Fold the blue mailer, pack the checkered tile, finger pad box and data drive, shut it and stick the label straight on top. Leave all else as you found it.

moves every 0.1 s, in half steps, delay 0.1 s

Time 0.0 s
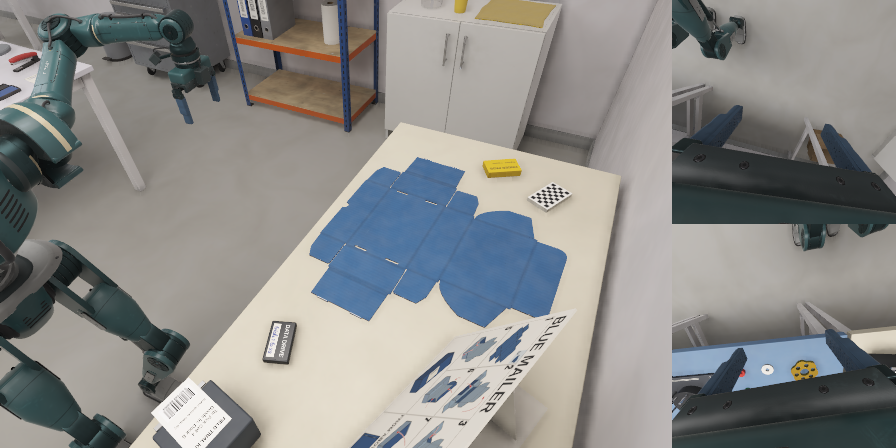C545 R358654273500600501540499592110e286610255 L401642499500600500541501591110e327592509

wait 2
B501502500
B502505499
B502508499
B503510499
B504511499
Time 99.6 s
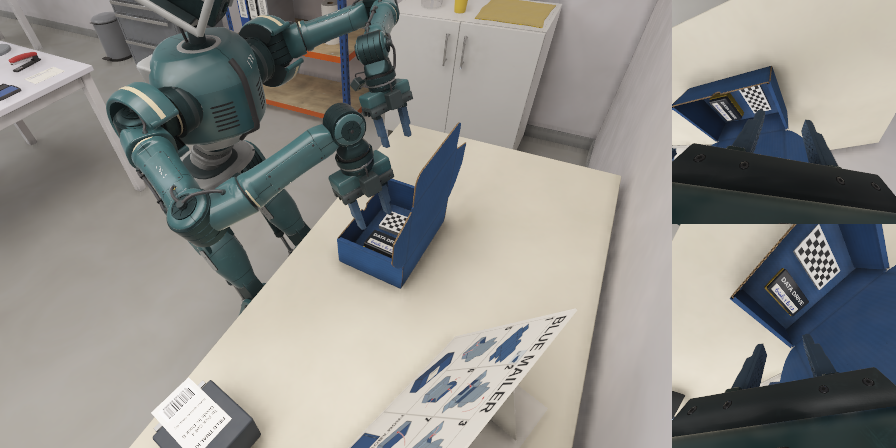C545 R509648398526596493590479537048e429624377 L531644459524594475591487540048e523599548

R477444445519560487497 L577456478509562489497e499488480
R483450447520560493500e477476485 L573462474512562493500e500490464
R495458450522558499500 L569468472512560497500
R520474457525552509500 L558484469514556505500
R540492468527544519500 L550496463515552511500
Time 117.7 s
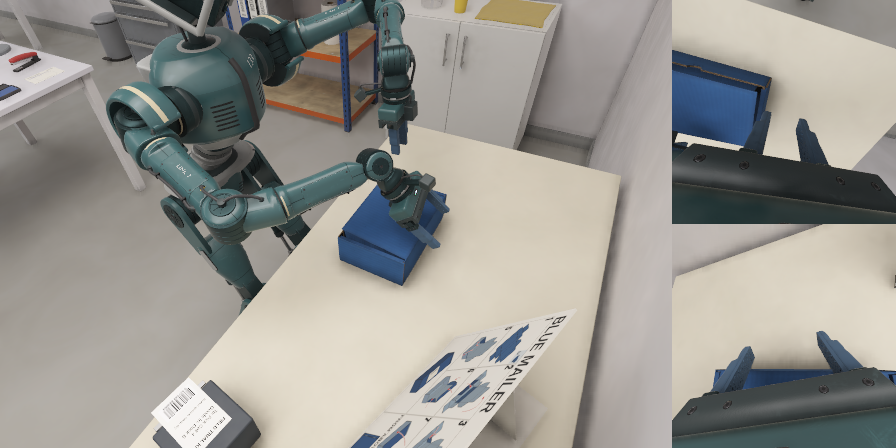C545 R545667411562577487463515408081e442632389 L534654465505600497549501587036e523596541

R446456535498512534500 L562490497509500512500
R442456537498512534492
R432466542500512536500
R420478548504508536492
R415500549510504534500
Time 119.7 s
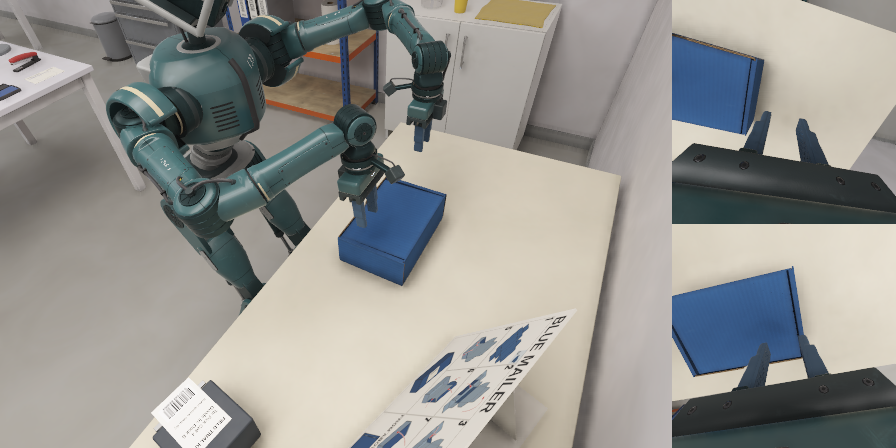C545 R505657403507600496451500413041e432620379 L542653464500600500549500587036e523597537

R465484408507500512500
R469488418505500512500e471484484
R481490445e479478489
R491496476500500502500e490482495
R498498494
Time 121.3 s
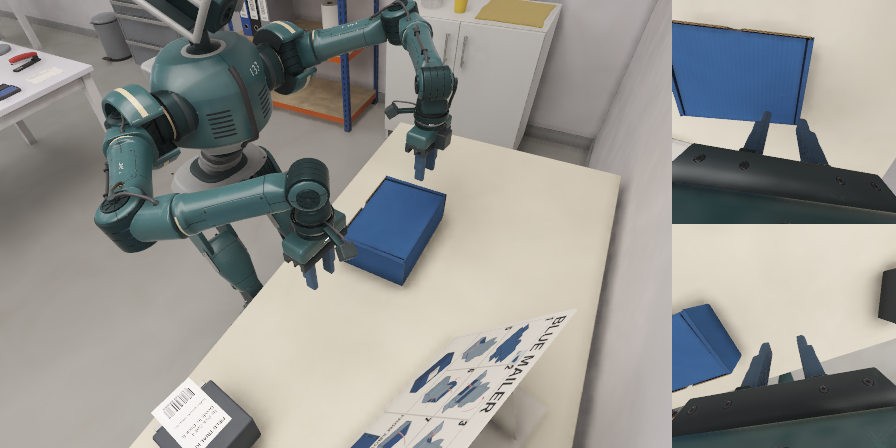C545 R480654362500600499434500424036e405614366 L538653430500600500566500576036e535597503

hold
hold
hold
hold
hold
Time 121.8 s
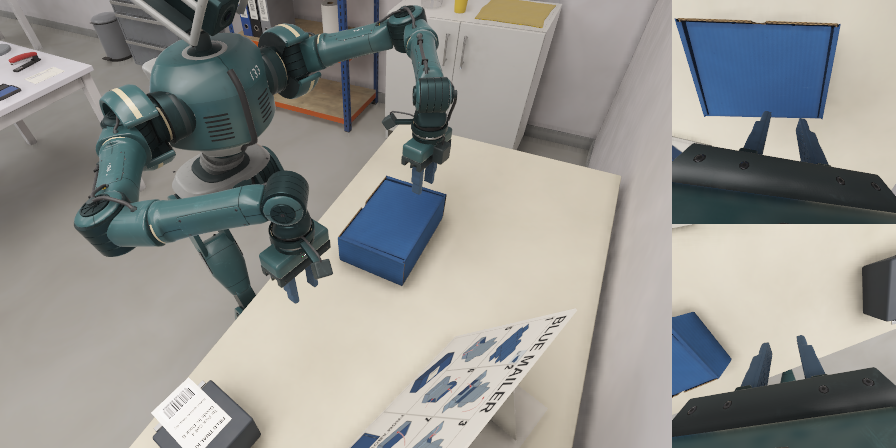C545 R476653359500600499432500427036e403614366 L537653425500600500568500573036e536597501

hold
hold
R473500489501516482500
R445500481502530462497
R428498474504536454500
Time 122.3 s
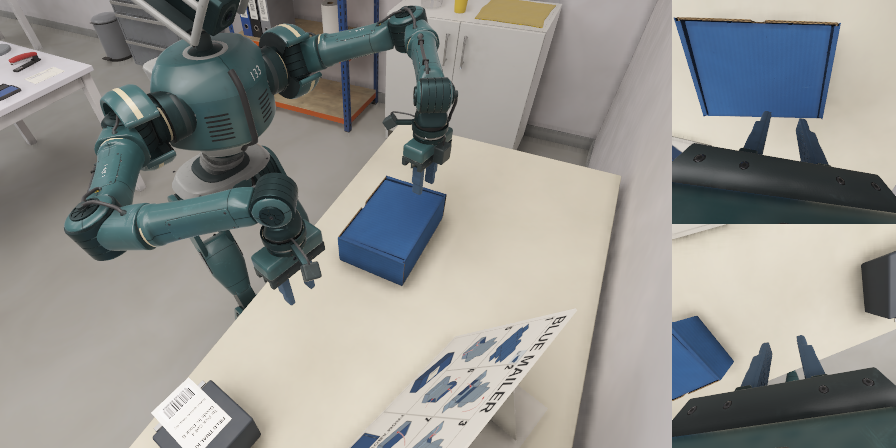C545 R471654356513599499425509435036e390617363 L537653425500600500568500573036e536597501

R431496476504536454500
R435496476504536456500
R432494474504536456500
R430494472504536456500
R430494472504536456500
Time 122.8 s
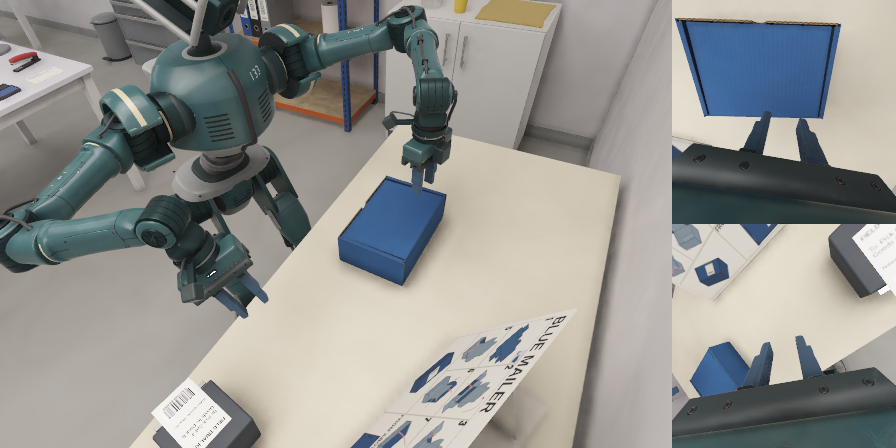C545 R452652349551585490419545463033e352622369 L537653425500600500568500573036e536597500

R430492472504536456500
R434492474504534458500
R459494484503520474497
R486498495501506490500
hold
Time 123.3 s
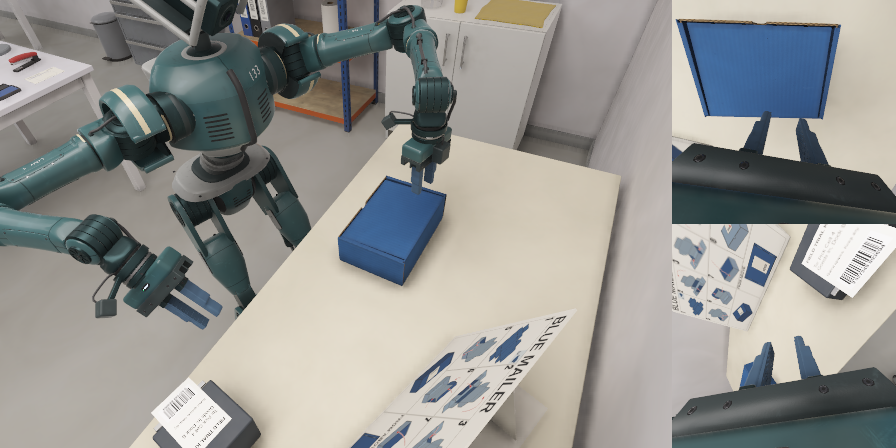C545 R439650345570568478429568482030e330619382 L537653425500600500568500573036e536597500

hold
hold
hold
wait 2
R498504498500502496500
R496508494502506492500
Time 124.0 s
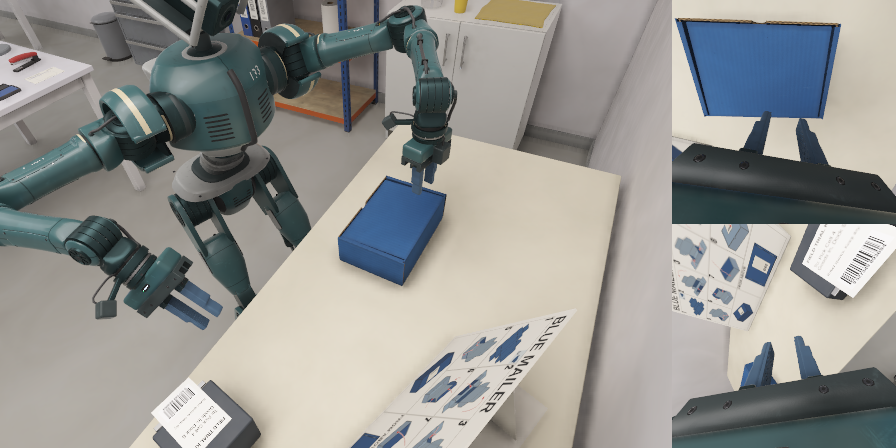C545 R439651344571567478429569483030e330619382 L537653425500600500568500573036e536597500

R491512490503508488500
R487514489505510482500
R479518485507516476500
R469518482506520470500e466492534
R461516478506522468500e464494538
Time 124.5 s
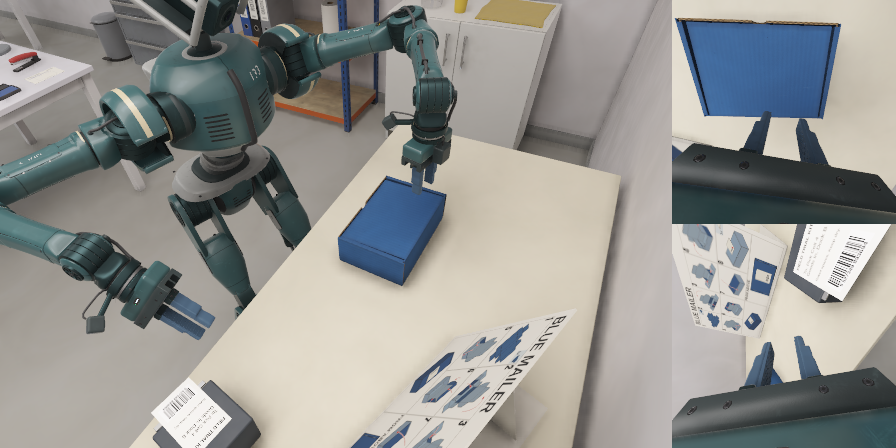C545 R434655341579554472442582495030e324617389 L537653425500600500568500573036e536597500

R451512475504526466500e464494542
R440510473504530466500
R433508476502530466500
R431506478500530470500
R431502480498528472500
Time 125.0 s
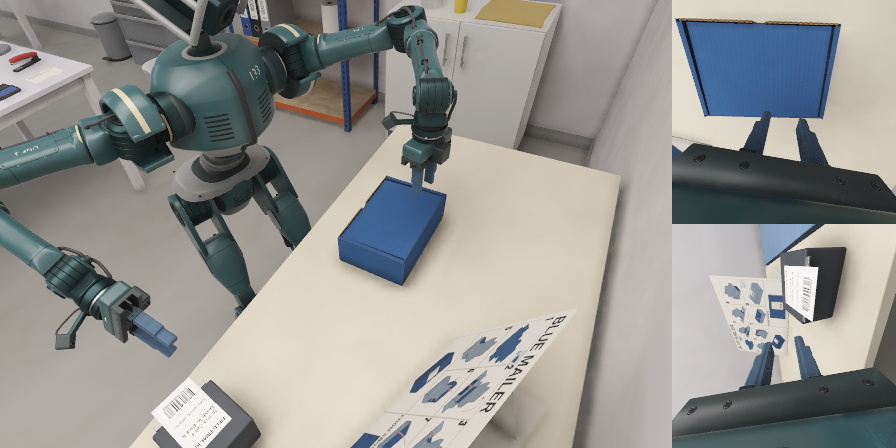C545 R418657334582530451471595509030e315614400 L537653425500600500568500573036e536597500

R435502483499526478500
R447500489497520482500
R464500494497514488500
R480500497
R494500498500502498500
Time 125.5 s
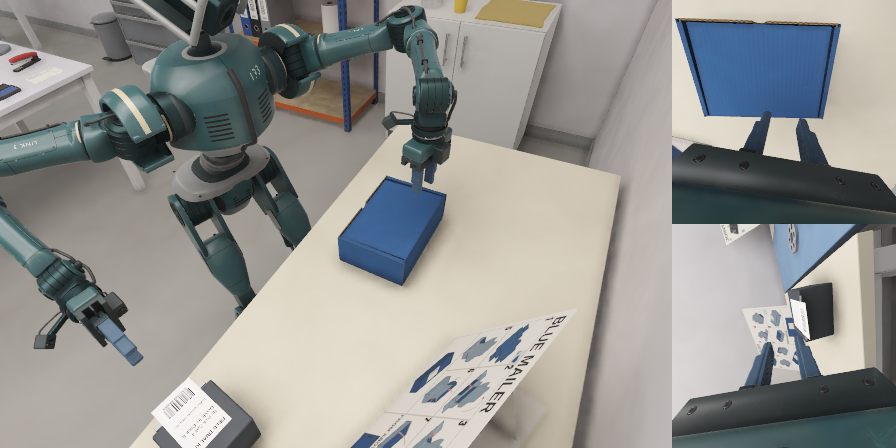C545 R406657331576518438486598511030e312613406 L537653425500600500568500573036e536597500

hold
hold
R500500500
R508512496498500498497
R525544481491498490500
R542566470487498485500
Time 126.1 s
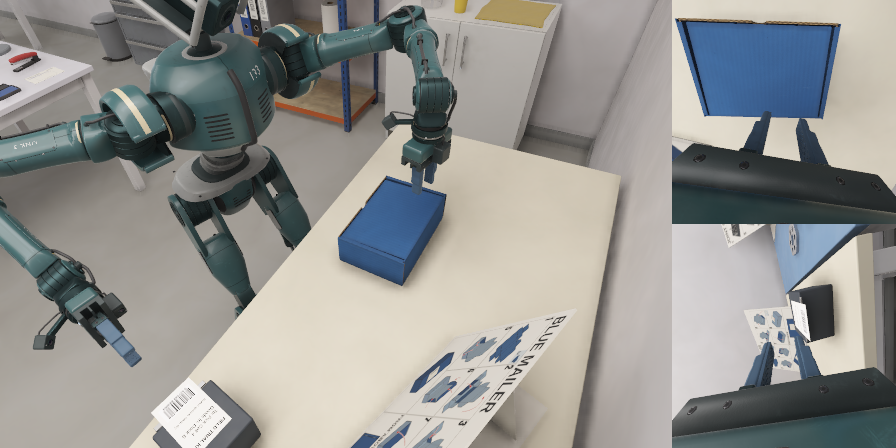C545 R407659330577515437488599509027e315615401 L537653425500600500568500573036e536597500

R548558467489498487500
R548538465494500492500
R544518466496500496500
R537510472
R519504485
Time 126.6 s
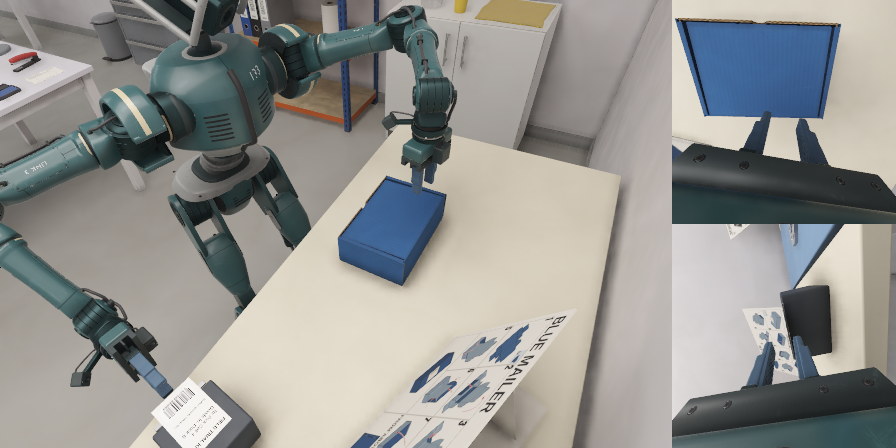C545 R420670321578503438497600502027e327622385 L537653425500600500568500573036e536597500

R506500496
hold
R500500500500500500473
hold
hold
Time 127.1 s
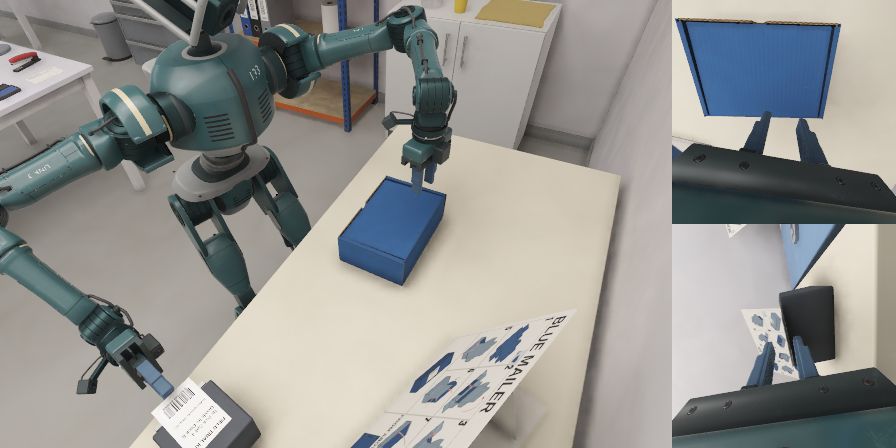C545 R421671320578503438497600502020e328622384 L537653425500600500568500573036e536597500

hold
hold
hold
hold
hold
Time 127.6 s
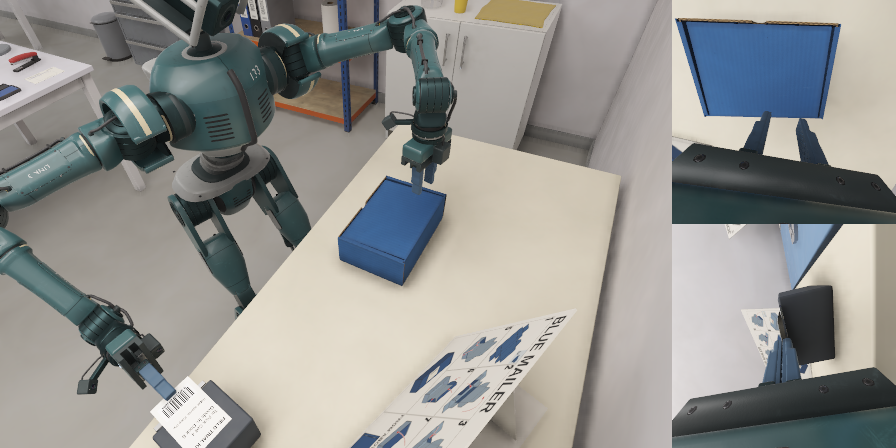C545 R421671320578503438498600502000e328622384 L537653425500600500568500573036e536597500

R498480500
R498458502
R505442514500500502500
R520440529
R545460554500498502500
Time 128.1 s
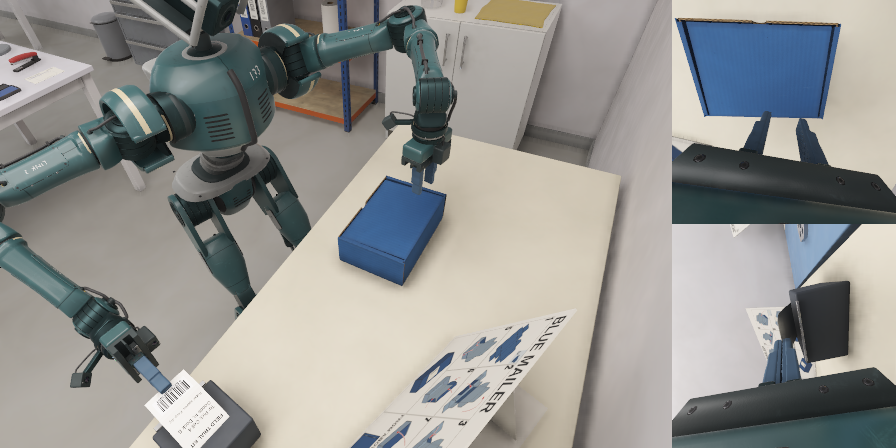C545 R422662322578504438497600503000e323619389 L537653425500600500568500573036e536597500

R568484572
R579498582500498502500
R581500584500496502500
R581498584
R578498580502498500500
